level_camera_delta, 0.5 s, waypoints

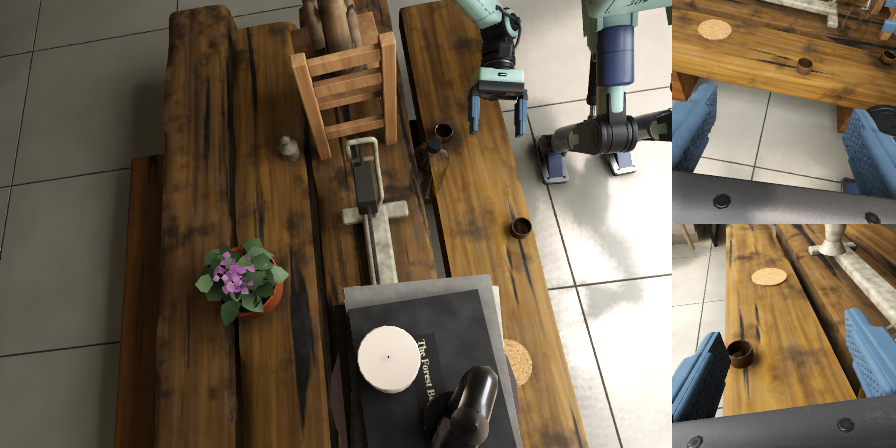R 227 913 544, -8 23 -97, -99 -16 5, 86. L 693 796 366, -90 42 -14, -15 0 99, 94. Camera 1100, -11 93 35, 99 12 0

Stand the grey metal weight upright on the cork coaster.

R461498557494555495485 L500500500
